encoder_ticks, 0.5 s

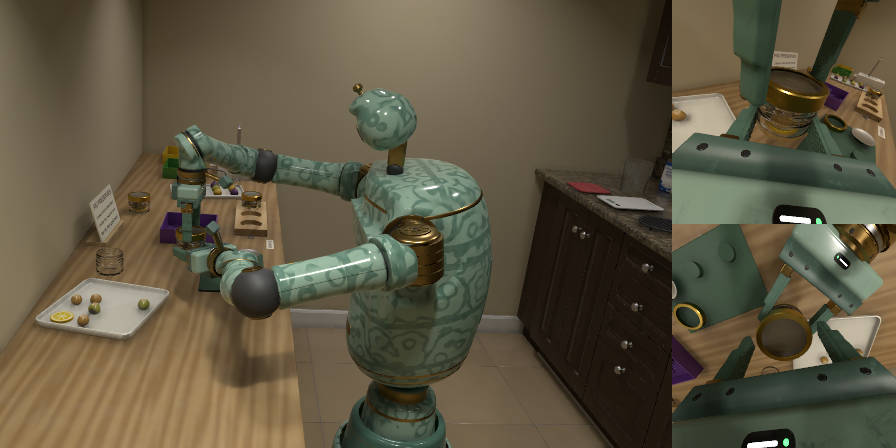R joints 99 24 -70 85 142 -142 -60, 541 -127 1047, 0 0 -100, 10 100 0, 88. L joints 90 19 -104 105 -11 -41 -65, 541 -127 997, 60 -79 -12, -80 -60 1, 63. Torso joints 277. Base. Camera 397 1370 1596, -13 -94 -32, -99 10 10
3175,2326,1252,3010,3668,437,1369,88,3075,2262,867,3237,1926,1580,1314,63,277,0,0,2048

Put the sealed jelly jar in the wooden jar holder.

3174,2325,1252,3012,3663,438,1371,49,3075,2262,867,3238,1926,1580,1314,53,277,0,0,2048
